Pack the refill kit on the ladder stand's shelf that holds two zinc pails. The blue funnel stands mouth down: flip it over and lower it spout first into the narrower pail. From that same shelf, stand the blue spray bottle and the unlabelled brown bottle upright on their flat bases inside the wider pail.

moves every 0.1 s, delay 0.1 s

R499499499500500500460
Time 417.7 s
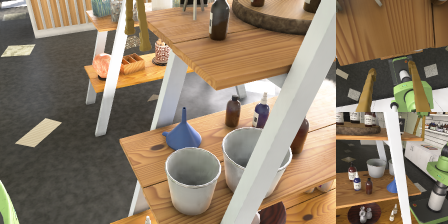C534 R482570427500600499539499408096e367482341

R498503501501501496460
R498511504501501490460
R499520508502503483500
R502527512503505477460
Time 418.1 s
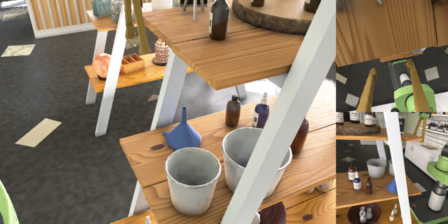C534 R482574428509600500538496408086e365482339

R506530515504507474464
R512531519506509472500
R517529521508510474500
R519526521509510476500
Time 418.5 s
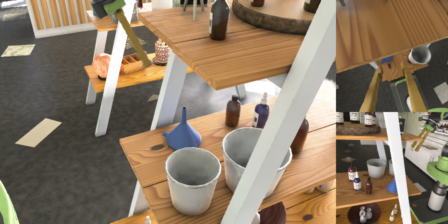C534 R488588436549587503522490403047e365483333

R519521520509509480500
R518517518508508483500
R514512514507507487500
R510509512506505490500
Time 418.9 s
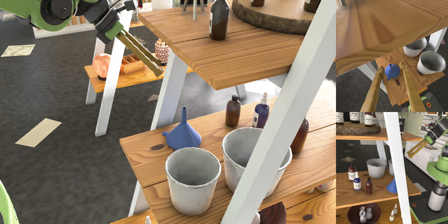C534 R496597444570571504508497400046e374481343

R506505507504503494500
hold
hold
hold
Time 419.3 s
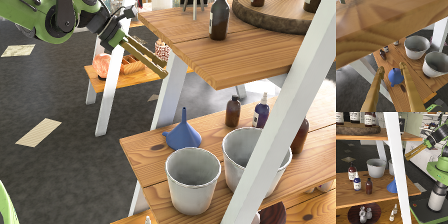C534 R498598446574567504506500400046e377481347

hold
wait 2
R498498500
hold
R498498499
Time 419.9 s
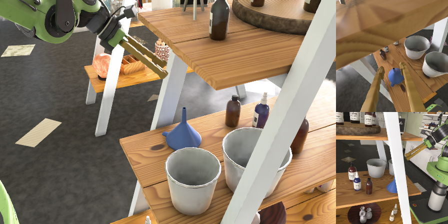C534 R498598446574567504506500400046e377481347

hold
hold
R498499500
R498503500e511504516
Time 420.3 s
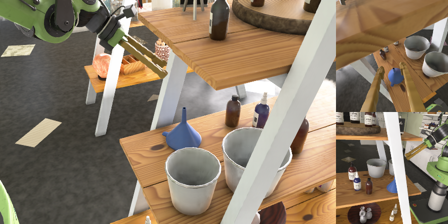C534 R497598446574567504506500400046e377481346

R499510500e511511516
R499517500e511518516
R499522500e512521517
R498526500e514522520
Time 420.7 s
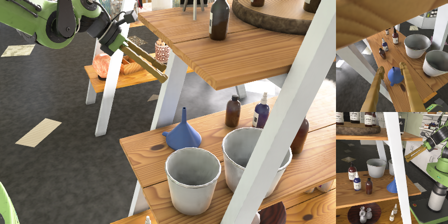C534 R497602446574567504506500400046e377485347

R499524500e513522518
R499520499e511521515
R498519499e510521515
R498521500e511521516
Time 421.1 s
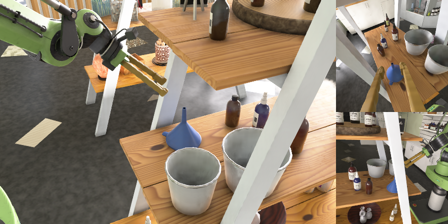C534 R497614446574567504506500400046e378496348

R499520500e511521516
R499519500e510521515
R499519500e510521515
R499519500e510521515
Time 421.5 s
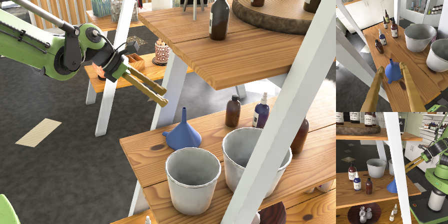C534 R497623446574567504506500400046e378505348

R499517500e509521513
R498512499e507520510
hold
hold
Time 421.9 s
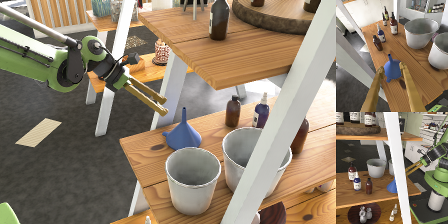C534 R497629446574567504506500400046e377512347

R499499500
hold
R499500500
R500500500
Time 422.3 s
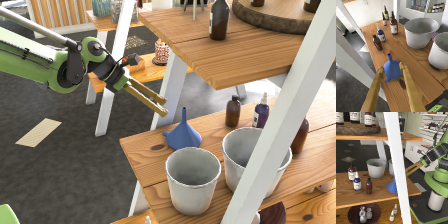C534 R497630446574567504506500400046e377513347

R511504502
R524509504
R533515505
R533517504500500499486
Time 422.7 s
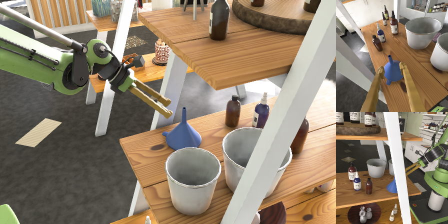C534 R504633447574567504506500400046e383513354

R527517503
R519514501
R509508500
hold
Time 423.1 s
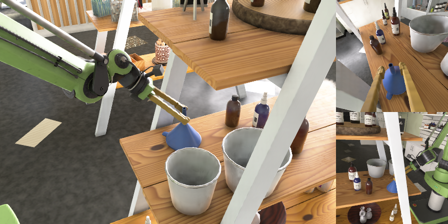C534 R515640448575566505506500400037e390514363

hold
R499499500500500500468
hold
hold
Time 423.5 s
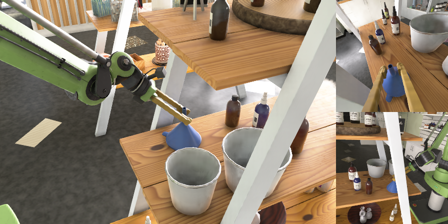C534 R515640448575567505506500400024e391514363

hold
hold
hold
hold
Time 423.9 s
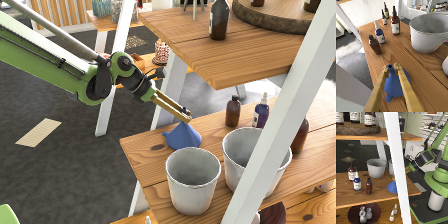C534 R515640448575567504506500400014e391514363

hold
R489494495500506500500
R477489490500513500500
R463489487500520500500
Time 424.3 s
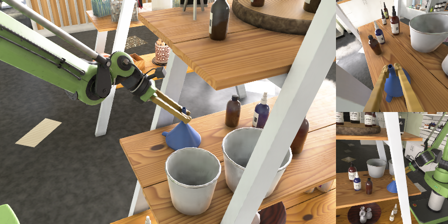C534 R512639446575567500500500400013e388513361

R456494487499525501500
R452497493499528501500
R453500500499528500500
R458503506499524500500
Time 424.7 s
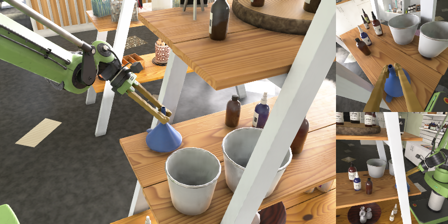C534 R497637443571567478471500404013e387513362

R466505508500520501500
R475507508500515502500
R483507506500510501512
R490505503500506501500
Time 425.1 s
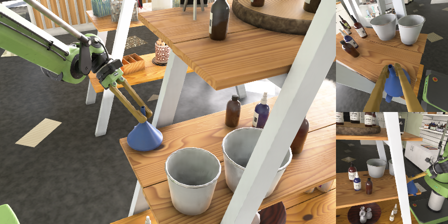C534 R483639446562566459445500417013e390515372

hold
hold
hold
hold
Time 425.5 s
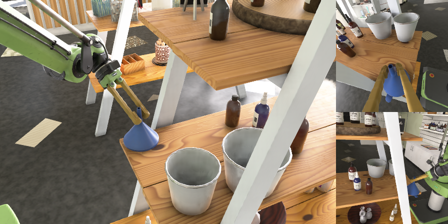C534 R480640447560567455440500420026e391516375

hold
hold
R493492504
R486485509
R481482513497497500500
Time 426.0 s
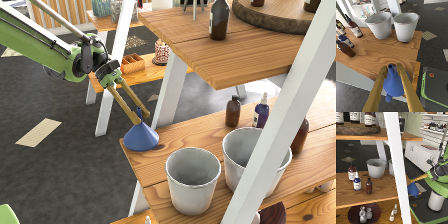C534 R479638448560567456440500420026e390515374

R481486515492494501500
R482492516487490502500
R484499515482486503500
R487506514476483504500
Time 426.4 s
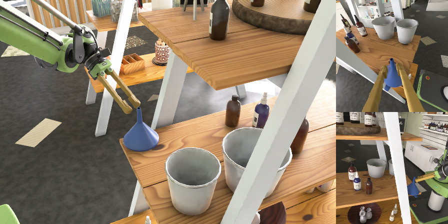C534 R472634453562563454447491416026e389515376

R490512513472482504500
R492516512470482504500
R492518511469483505500
R494522512468484505500
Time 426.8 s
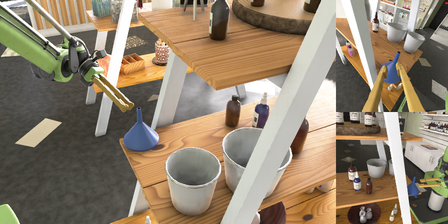C534 R468639460573546449475450417026e391522396

R495523511467485504500
R496524510466486503500
R496524509466488502500
R496522509468489502500
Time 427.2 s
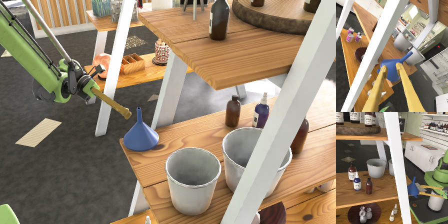C534 R466648464581528448492418443026e392530413

R496521509471491501500
R498518507475493501500
R498515507478494500500
R498510504483496500500
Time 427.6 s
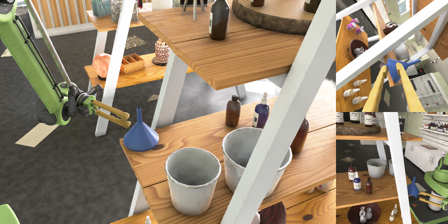C534 R465658468587509452499402481026e393543432

R498508504488497500500
R499504502494499500500
hold
R499499499500500500500
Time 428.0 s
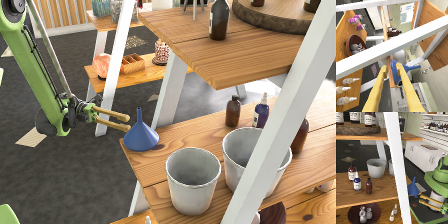C534 R465661469589500455500400500026e393550439

R499499499
R501499499
R508500498
R514500495
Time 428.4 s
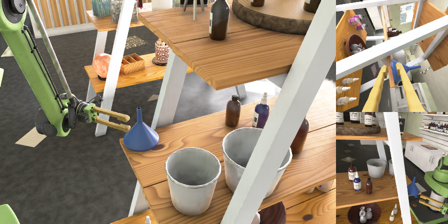C534 R465661469590500455500400500026e394550439

R515500494
R513499494
R507499496
R502499498
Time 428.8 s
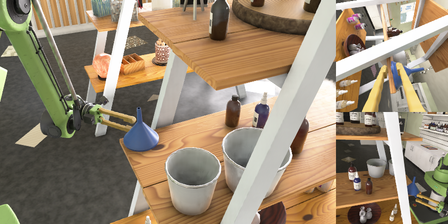C534 R471662467589500455500400500026e397550438

hold
R499499500500500500474
R499499500
hold
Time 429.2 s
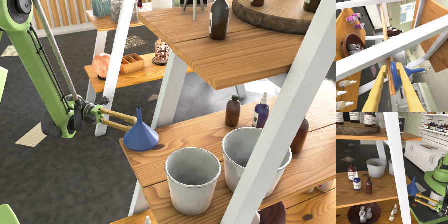C534 R472662467589500455500400500025e397550438

hold
hold
hold
hold
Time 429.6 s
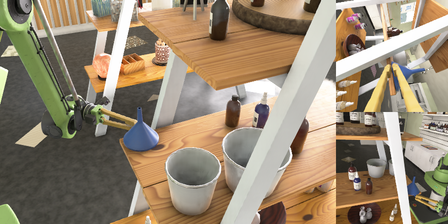C534 R472662467590500455500400500002e397550438

hold
hold
hold
R500486499501500500500
R501474499503500501500
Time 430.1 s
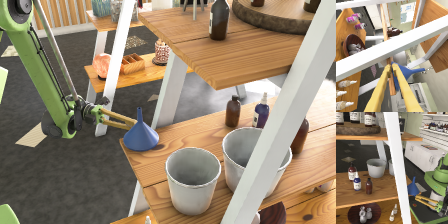C534 R472662467590500455500400500001e397550438

R506467496508498503500
R511469494512496505500
R514470491515495506500
R515473492517494507500
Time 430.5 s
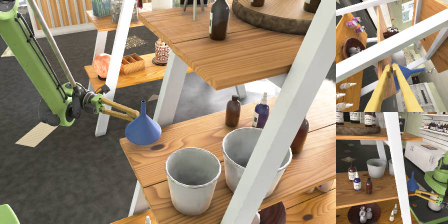C534 R475650465590509457505401490001e396537423

R516476491519494508500
R518478491519494509500
R519480491520494510500
R519481491521495511500
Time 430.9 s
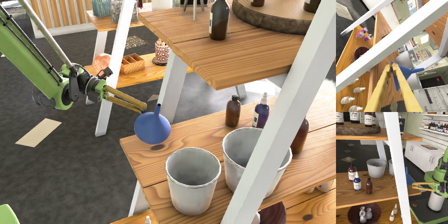C534 R483639461590532471520410462001e392520390

R520481490522495511500
R521481490523494512500
R522481489524494512500
R522482489525495513500
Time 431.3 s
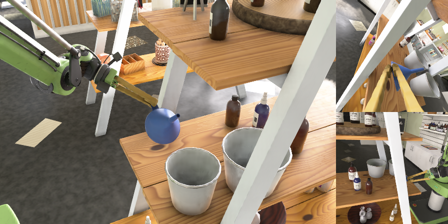C534 R492632457584554490537431438001e385513362

R524483489526496514500
R523484489526496514500
R522487490526497512500
R521489489524499512500
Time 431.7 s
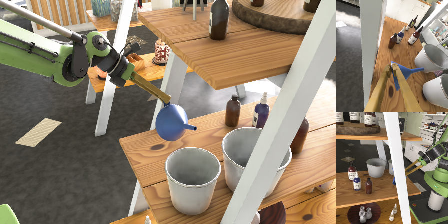C534 R502626452570569517552467421001e375513345

R519492489522500511500
R517493490521500511500
R516495490521501511500
R516495489520501512500
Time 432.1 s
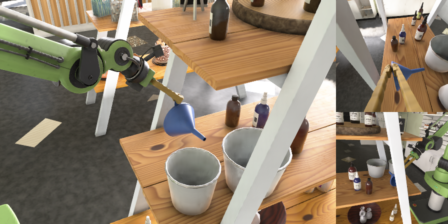C534 R509624448560571538555499416001e371513343

R516496488521501512500
R517495486522501513500
R517494484523500514500
R515492481523499515500
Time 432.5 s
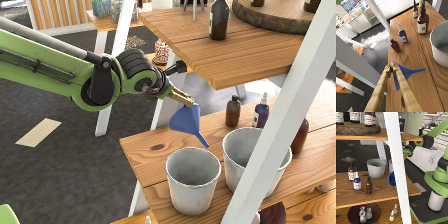C534 R517622442546564561550538422001e375513348

R514489478524499515500
R513484474524500516500
R512479468524500518500
R509473460525500520500
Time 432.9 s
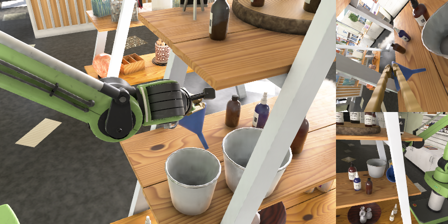C534 R523617432533547582538573443001e385513351

R508469453525500522500
R506466448525500523500
R505467445524500523500
R502471445521500521500
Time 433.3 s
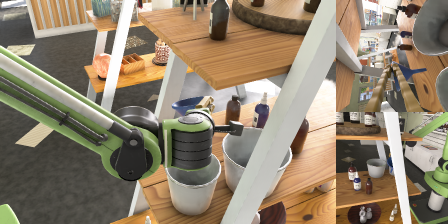C534 R526606415524527593514594469001e392513351

R501478447518500517500
R500488454513499512500
R501497462509499508500
R500504471505499504500
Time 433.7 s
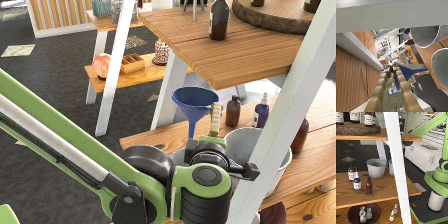C534 R526597392520507598491599495001e400514347

R499506480503499502500
R499505490
hold
hold
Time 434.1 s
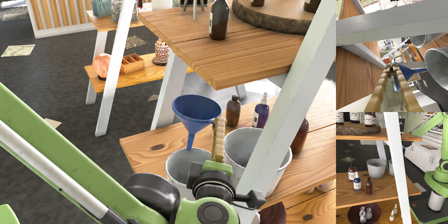C534 R527599383519502598487599501001e407516343

hold
R499509494501499498500
R499520487501499496500
R500533480502498493500
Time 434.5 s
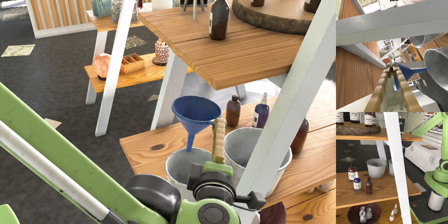C534 R526602382518501598489599501001e411517342

R498539477502498492500
R500542478502498493500
R497539483502498494500
R497535490501498496500
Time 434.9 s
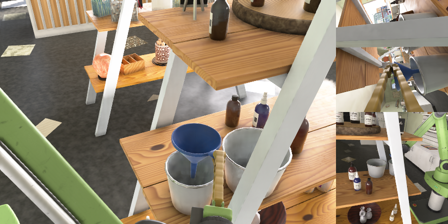C534 R526618373516495599499600505001e431525333

R497529496500499497500
R497522501
R498515502499500500512
R498507502
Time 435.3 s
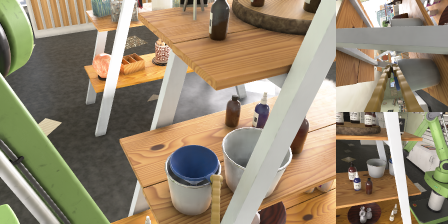C534 R525629372515493599503600506001e439529330

hold
hold
hold
hold
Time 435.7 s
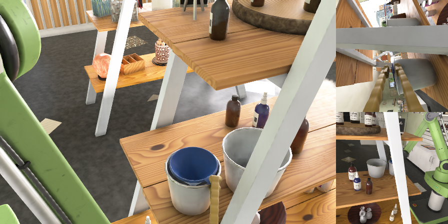C534 R525631372515494599502600506018e440530330

hold
hold
R502498487
R505497476499500499500
R507492475497502497500
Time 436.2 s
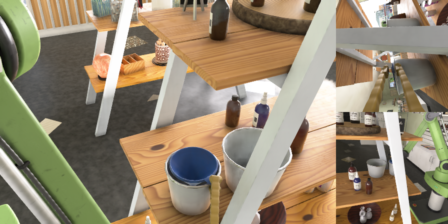C534 R526631371515494599502600505018e440530329

R507485484493504494500
R507478497488506490500
R507474509485509488524
R505475522484510487500
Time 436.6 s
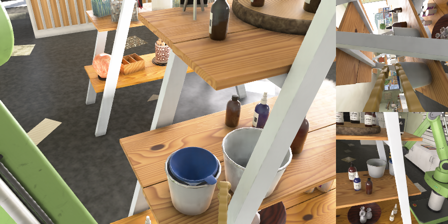C534 R529625364521505598513599492018e425523333

R503478529483510488500
R503483537483510488500
R502487542483510488500
R506493547483510487500
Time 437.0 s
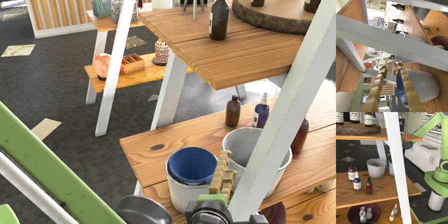C534 R531617375534522592525592469035e407516342

R509497552483510486500
R514501553483510486500
R516503552483509486500
R518505552483508486500
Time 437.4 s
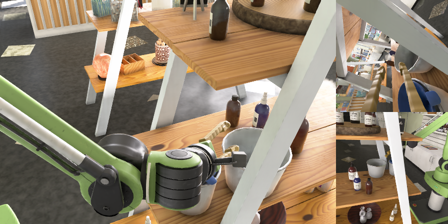C534 R537616399552537577536572441042e387513350

R519507553483507486500
R520508552484507486500
R521509553484506486500
R522510552485504486500
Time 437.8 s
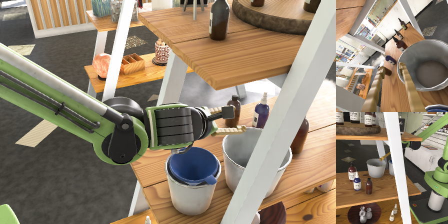C534 R545620418565543563540551424042e389513352

R522511550486503487500
R522512547488503487500
R522513545489502488500
R523514543490501489500
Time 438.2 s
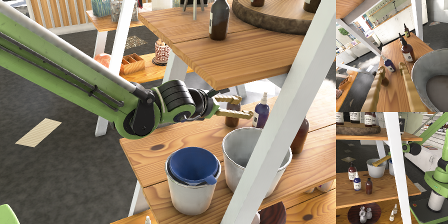C534 R556625441577541549543523413042e406516363

R522514538491501491500
R520512531492501492500
R516509523494500494500
R513506517497500496500
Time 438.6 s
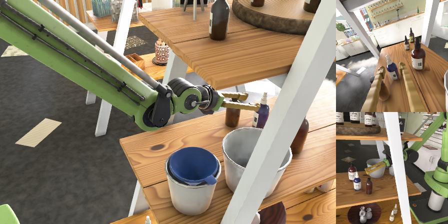C534 R566631455583536542543506410042e419521374

R507502508
hold
hold
R499499500499500500500
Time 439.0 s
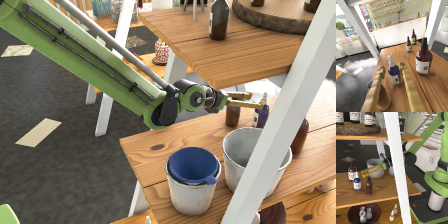C534 R569633459584535542543504410042e421522376

hold
hold
R507500504500500499500
R514501509499500498500
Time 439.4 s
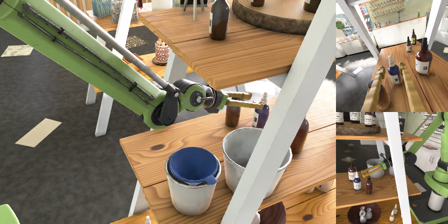C534 R569633459584535541543503410042e421522376

R519503511
R519503511499500499492
R517503509
R512502507
